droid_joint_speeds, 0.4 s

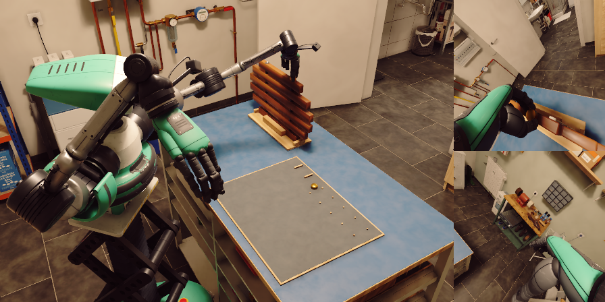R joints 151 50 -96 80 -92 113 -130, 431 -321 594, 0 0 -100, 88 -48 0, 96, tips 15 -12 123, 21 106 124, 4 106 125, -13 107 122, -28 104 102. L joints 79 67 -39 59 25 -104 64, 446 703 317, 1 2 -100, 8 -100 -2, 19, tips 15 -30 125, 24 -62 126, 6 -65 125, -10 -40 66, -22 -39 59. Torso joints 310. Base. Camera 692 -889 1096, -27 77 -58, 95 30 -5

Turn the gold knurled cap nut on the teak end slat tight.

[0.00, 0.00, 0.00, 0.00, 0.00, 0.00, 0.00, 0.00, 0.000, 0.000, 0.000, 0.000, 0.000, 0.000, 0.000, 0.000, 0.000, 0.000, 0.000, 0.000, 0.000, 0.000, 0.000, -0.20, 0.20, 0.09, 0.25, 0.29, 0.19, -0.26, 0.99, 0.006, -0.039, -0.016, -0.003, 0.020, -0.008, -0.002, 0.019, -0.009, 0.000, -0.001, -0.012, 0.003, 0.000, -0.007, 0.000, 0.000, 0.000, 0.000]
